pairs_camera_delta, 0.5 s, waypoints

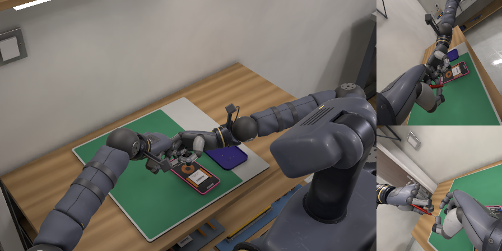R -41 94 1202, -59 67 -46, -79 -36 49, 10, tips 17 29 106, 18 65 108, 6 44 74, -10 40 66, -22 39 60. L -69 107 1182, 2 65 76, -55 64 -53, 0, tips 17 -37 107, 18 -57 108, 6 -44 66, -10 -42 60, -22 -41 54. Base. Camera 1796, 2 -75 -66

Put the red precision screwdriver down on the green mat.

R: position x=-10 y=+14 z=-1 rotation rx=-3.1 ry=-7.1 rz=-11.9 grip=-1 thumb thumb_x=+0 thumb_y=+0 thumb_z=+0 index index_x=+0 index_y=+0 index_z=+1 middle middle_x=+0 middle_y=+0 middle_z=+0 ring ring_x=+0 ring_y=+0 ring_z=+0 little little_x=+0 little_y=+0 little_z=+0 | L: position x=+0 y=+0 z=+0 thumb thumb_x=+0 thumb_y=-5 thumb_z=-3 index index_x=+0 index_y=+2 index_z=-1 middle middle_x=+0 middle_y=+0 middle_z=+0 little little_x=+0 little_y=+0 little_z=+0 | base forward=+0 left=+0 turn_left=+0.0
